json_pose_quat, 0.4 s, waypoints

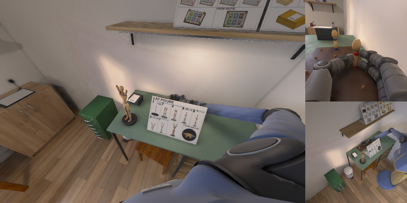R 818 -522 42, 80 57 -17, 58 -81 0, 8, tips 0 -15 176, 15 14 178, -15 16 178. Base. Head -22 44. Camera 131 -42 780, 67 -27 -69, -38 -93 0
{"arm": {"position": [0.818, -0.522, 0.042], "rotation": [0.198, -0.728, -0.233, -0.614], "gripper": 0.008, "thumb": [0.000, -0.015, 0.176], "index": [0.015, 0.014, 0.178], "middle": [-0.015, 0.016, 0.178]}, "base": [0.000, 0.000, 0.000], "head": [-0.387, 0.760]}

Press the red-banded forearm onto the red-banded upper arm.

{"arm": {"position": [0.817, -0.513, 0.075], "rotation": [0.204, -0.726, -0.238, -0.612], "gripper": 0.000, "thumb": [0.000, 0.000, 0.169], "index": [0.015, 0.003, 0.172], "middle": [-0.015, 0.003, 0.172]}}
